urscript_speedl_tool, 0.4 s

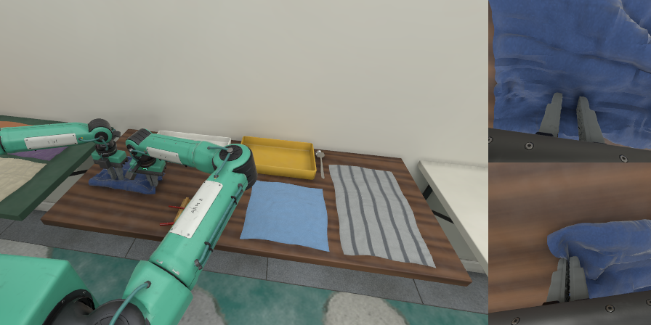R -322 676 715, -3 99 15, -99 -4 10, 3. L -475 681 748, 1 100 0, 98 -1 -19, 20. Base. Camera 698, 2 62 78, 100 -4 0

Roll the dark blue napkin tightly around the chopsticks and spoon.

speedl(in_tool([0.000, 0.000, 0.000, 0.00, 0.00, 0.00]), a=5) # right
rq_move(244) # right
speedl(in_tool([-0.019, 0.001, 0.001, 0.00, 0.00, -0.01]), a=5) # left
rq_move(208) # left
set_base([0.000, 0.000, 0.000])
